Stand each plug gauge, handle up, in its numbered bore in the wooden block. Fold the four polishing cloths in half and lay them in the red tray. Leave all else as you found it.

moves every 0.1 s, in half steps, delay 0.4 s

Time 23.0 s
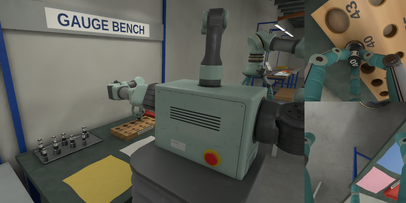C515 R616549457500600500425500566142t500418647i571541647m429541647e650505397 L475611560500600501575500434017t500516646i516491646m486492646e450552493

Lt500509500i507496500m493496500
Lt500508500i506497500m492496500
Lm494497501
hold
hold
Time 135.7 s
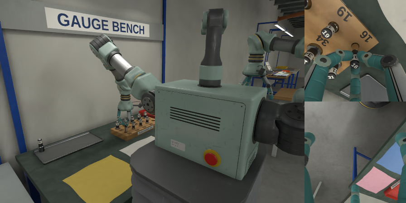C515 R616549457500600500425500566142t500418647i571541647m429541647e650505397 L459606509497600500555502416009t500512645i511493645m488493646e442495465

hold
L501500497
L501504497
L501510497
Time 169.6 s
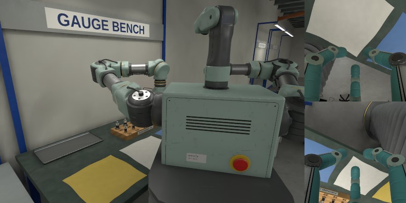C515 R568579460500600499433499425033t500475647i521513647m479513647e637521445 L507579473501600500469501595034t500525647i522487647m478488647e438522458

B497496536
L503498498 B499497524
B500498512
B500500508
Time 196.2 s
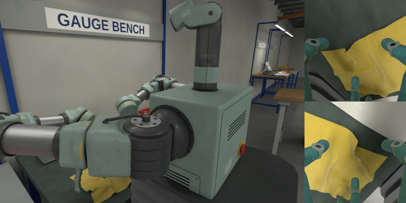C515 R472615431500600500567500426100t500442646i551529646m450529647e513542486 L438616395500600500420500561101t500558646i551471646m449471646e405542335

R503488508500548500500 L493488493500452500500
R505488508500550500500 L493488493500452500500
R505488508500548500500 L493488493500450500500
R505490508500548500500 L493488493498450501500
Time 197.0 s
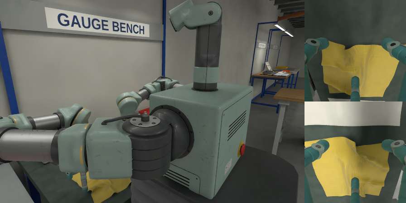C515 R473612433500600500521500402100t500442646i551529646m450529647e516545488 L436613393500600500401500513101t500558646i551471646m449471646e405544331

R505488508500548500500 L493488493500450500500
R505488508500548500500 L495488492500452500500e500502488
R503488508500548500500 L493488493500452500500e500498488
R503488508500548500500 L493488493500452500500
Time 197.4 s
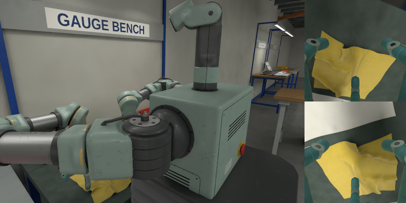C515 R473611435500600500494500400100t500442646i551529646m450529647e517546489 L434611392500600500401500485101t500558646i551471646m449471646e405545329

R505490508500548500500 L493488493500452500500
R505490508500546500500 L493488493500452500500
R504490507500542500500 L496488493500456500500
R503490505500536500500 L497490495500464500500
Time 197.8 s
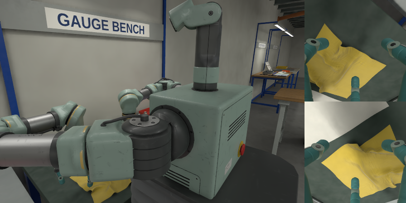C515 R474609436500600500468500405100t500442646i551529646m450529647e518547490 L433610391500600500409500459101t500558646i551471646m449471646e405546327

R503492505500528500500 L498492497498472501500
R505494504500520500500 L498494497500480500500
R504496502500512500500
L502496499500494500500
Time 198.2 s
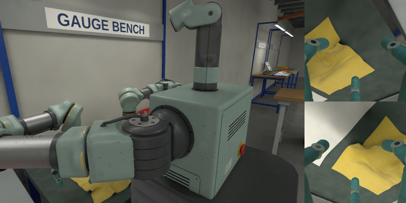C515 R474608437500600500445500417100t500442646i551529646m450529647e520549490 L431608390500600500423500436101t500558646i551471646m449471646e405546325

hold
hold
hold
R502502499 L504502502
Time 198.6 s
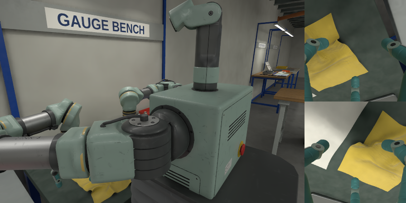C515 R474607438500600500434500425100t500442646i551529646m450529647e520549491 L430607389500600500432500427101t500558646i551471646m449471646e405546324

R499508498 L503508505499500503500
R496520498502500499500 L506518513
R492532498503500498500 L508528519498500504500
R487544499505500497500 L510540527495500503500
R484550498505500497500 L510546529495500503500
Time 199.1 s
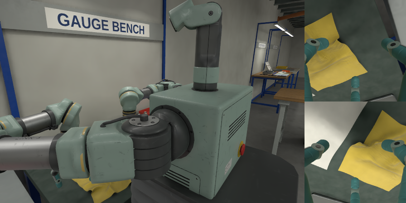C515 R474607438500600500433500426100t500442646i551529646m450529647e520549491 L430607389500600500433500426101t500558646i551471646m449471646e405546324

R489546498505500497500 L510544527495500503500
R492540498 L509538521496500505500
R496530498503500498500 L506530513
R499526498 L505526508
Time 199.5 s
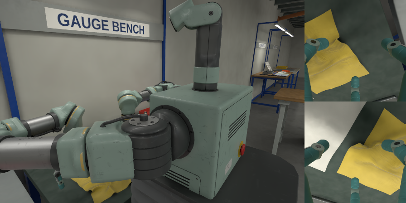C515 R473611438502600502433502426100t500442646i551529646m450529647e518552489 L431611392499600499433498426101t500558646i551471646m449471646e405549328

R501522497 L502522503
R502522499 L503522501
R502520499 L503522501
R503520501 L503522501
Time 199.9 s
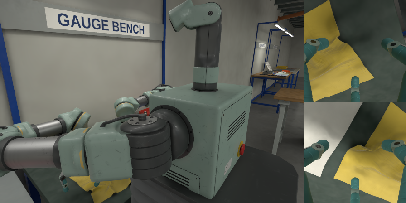C515 R471619438504600504433505426100t500442646i551529646m450529647e516556487 L432618396497600496433495426101t500558646i551471646m449471646e405552334

R503518501 L503518501
R503516501 L503514501
hold
L502504499
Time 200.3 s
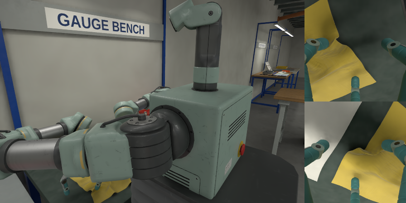C515 R471623438504600504433506426100t500442646i551529646m450529647e515558487 L432623396496600496433494426101t500558646i551471646m449471646e405555335

Ri499500501 Li499500500
L502502499
Rm500501500
Li499500501
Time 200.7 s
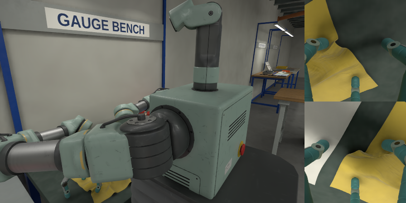C515 R471625438504600504433506426100t500442646i551529646m450529647e516560487 L432625396496600496433495426101t500558646i551471646m449471646e406557335

R502504499t500509500i492496500m507496500 Lt500492500i492504500m508504500
Rt500512500i489494500m511494500 L503502501t500488500i489506500m511506500
R501504497 L504502502i489506500m511506500
R501504497t500506500i500501500m511495500 Lt500494500i489506500m511506500
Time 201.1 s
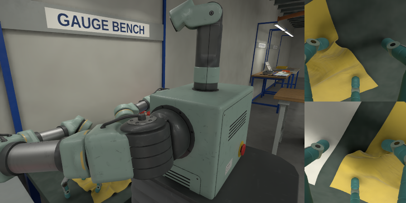C515 R471625438504600504433505426100t500442646i551529646m450529647e516560487 L432625396496600496433495426101t500558646i551471646m449471646e406557335

R501504497t500510500m511495500 L504502502t500491500i489506500m511505500
R501504497t500511500m511495500 Lt500489500i489505500m511505500
Rt500511500m500501500 L504502502t500489500i489505500m511505500
R501504494t500503499i487496500m510495499 L504502499t500495500i489505500m500499500
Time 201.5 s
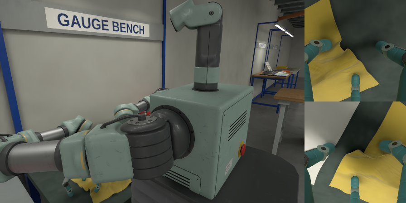C515 R470625437503600504433505426086t500453646i548526646m454525646e516560486 L432625396497600496433495426084t500547646i546475646m456475646e406557335

Rt500502500i495500500m500501500 L504502499t500499500i496501500m501500500
R500504493t500501500i489496500 L504504499t500494498i491504498m510505498
R499504496t500506499m509496499 L504504502t500498500i497501500m504501500
R498504497t500515496i478490498m522489496 L504502502i496501500m510504500
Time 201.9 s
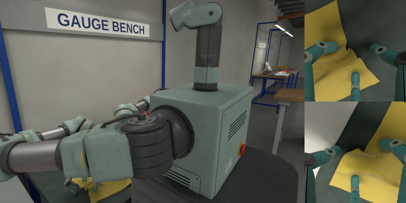C515 R470625437503600504433505426078t500464646i550526646m457524647e515560486 L433625397496600497433495426068t500537646i539479646m461478647e406557336

R498504497t500500501i498502501m507498501 L504502502i496501501m500499501
Rm504499501 L506502501
R497502499t500498502i495500500m500500501 Li495501500
R498502497t500512496i482493497m513493496 L505504504t500493498i491503498m511504498
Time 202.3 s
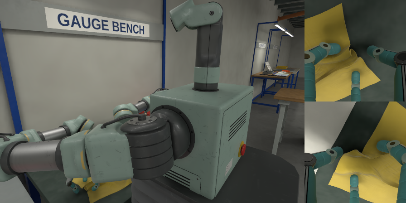C515 R470625436504600504433505426069t500469645i545523646m459522646e515560486 L433625397496600497433495426058t500532646i534482646m463480646e406557337

R497502495t500521491i470487492m524487490 Lt500484495i480509493m523510494
Rt500493501i499503501m500501501 L505502504t500501500i497499500m506500500
R499500498t500501502i497500501m502499502 L506500501t500503502i501499502m500498501
Rt500506501i495497500m505497500 Lt500510503i509494504m495496503
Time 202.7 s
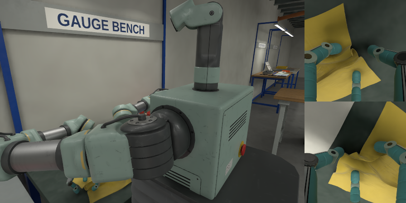C515 R469625436504600503434505425057t500471646i542520646m470517646e514561485 L434625398496600496433495426058t500533646i532484646m463482647e406557337

Rt500511498i496498500m507496498 Li509495503m495496503
Rt500505499i498499500m503498499 Li509494503m495496503
Rt500500501i501501501m499500502 Li509495502
Rt500499502i503502502m497501503 Li509495502m495495502
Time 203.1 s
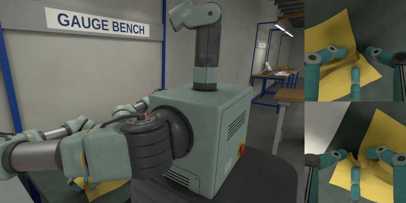C515 R468626436504600504433506426034t500478645i526514644m480512644e513561485 L434626398496600496433495426040t500529646i523487645m474486645e406558338

Rt500498502i504503502m497502502 Li509495502m494495502
Li508495502
Rm498501501 Li508495502m493494502
Rt500500501 Li508494502
Rt500493503i508505503m493504503 Lt500509500i516490501m484489501
Rt500471506i522514505m475514506 L502502499t500517500i526484500m475483500
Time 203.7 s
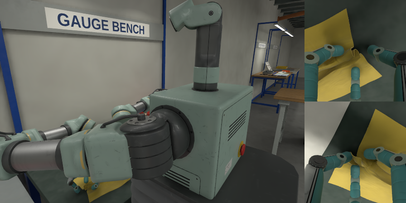C515 R468626435504600504433506426024t500484645i523513644m484510645e513561485 L434625398496600496433495426048t500533647i528484646m473485646e406557338

R506500501t500456504i535521503m457525503 Lt500524500i535479497m465478497
Rt500455500i537522501m455526500 L501504497t500525500i541476493m459475493
Rt500464495i539523496m454527495 L501504497t500527500i543475488m458476488
R504510502t500479496i534519493m458524491 Lt500517499i533481487m477488493
Ri525514491m463522488 L498498497t500509499i503498500m502503503
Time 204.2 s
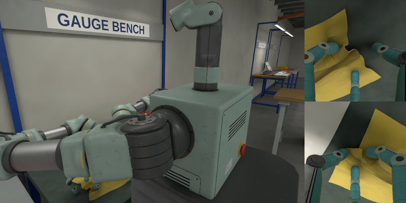C515 R468625435504600504433506426035t500477648i527515646m480512646e513560485 L434625398496600496433495426066t500541647i536479646m466480647e406557338

R502506503i503501499m474516488 Lt500503500i485509508m514509508
Ri492495503 L498496497i481511510m514509507
R506496501i489494505m508496504 L499496496i487508506m509505504
R507496503t500502500i489494504m516490508 Li492505503m508505503
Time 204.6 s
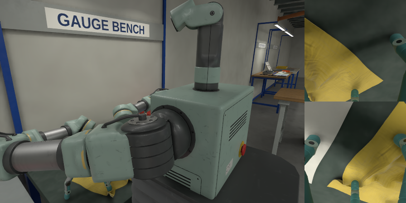C515 R469625436503600504433505426141t500425647i572542645m432539646e514560485 L434626398496600496433494426142t500574647i586450636m419452638e406558338

Rt500502500i490494504m517490508 L499498496i493504503m507504503
R505500504i491494503m511494505 L499500496i494504502
R505500504i492494503m506497502 L498500497i494504502
Ri492495502m505497502 L498500497m505503501
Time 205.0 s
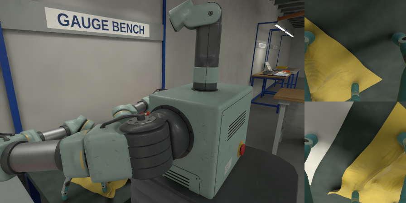C515 R469626436504600504433505426142t500423647i571541644m420546640e514561485 L433626398496600496433495426141t500576647i569460645m431460645e406558337

R505500504i492495502m506496502 L498500497i495503502
R505502504 L499500496i495503502m504504501
R505502504i494495502m506496502 L499502496
R507502503m505496502 L498502494i495504502
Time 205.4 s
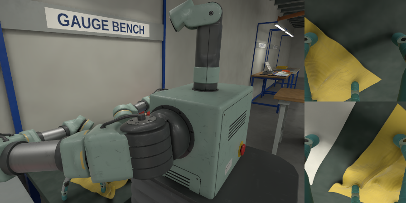C515 R470625437504600504433505426139t500425647i567539646m431540645e515561486 L433625397496600497433495426137t500576647i567461646m434461647e406557336

R508502504m505495502
Ri495496502m505495502 L497502495i496505502
R508502504 Lm502503501
Ri496496502 L497502495
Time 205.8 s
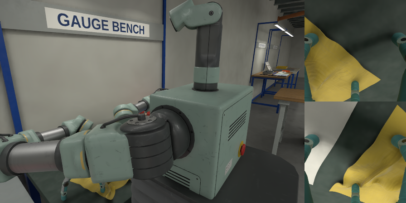C515 R470625437503600503433505426135t500425647i564538646m433539646e515560486 L433625397497600497433495426135t500576647i565461646m436463647e406557336

R508502504 Li497506502m501502501
Ri497495502 L497502495
R508502504
Ri498495502 L497502495m500503500
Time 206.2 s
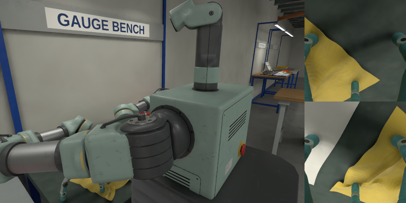C515 R470625437503600503433505426134t500425647i564538647m435538646e516560486 L432625396497600497433495426134t500576647i565461647m436463647e406557335

R508502504i498495501 Li497507501
R508502504i499495501 L498502494
L498500494m500502501
R508502504i499495500m502497501 L498500494
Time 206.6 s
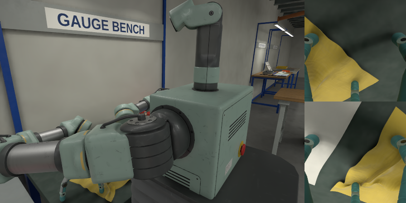C515 R471625438503600503433505426133t500425647i564538647m436538647e516560487 L432625396497600497433495426134t500576647i565461647m436462647e406557335

L497500495i498505501m500502501
R508502504i500496500 L497502495
Rm501496501 Li498503501m500502500
R508502504i500498500 L498502497i499502501
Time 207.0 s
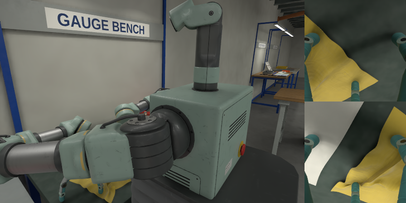C515 R471625438503600503433505426133t500425647i564537648m436537647e517560487 L432625395497600497433495426134t500576647i564464647m435462647e406557334

hold
Ri500499500 L501500497
Ri501499500m501496501
Lm500501500
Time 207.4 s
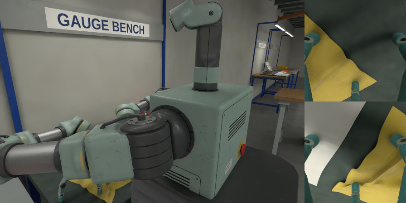C515 R471625439503600504433505426133t500425647i564536647m436538647e517560487 L431625395497600497433495426134t500576647i565464647m435463647e406557333

Ri501499500 Li499502501
Ri501500500m500496501 Li499502500
R503496501 L502494499
R503488501e494486499 L502486499m500500499
R503476501i501500500 L502474499m500499500
R503464501i500501500 L502464499i500499500
R503458498m500501499 L504458499i501498500
R503454498i500501500m500503499 L504454499
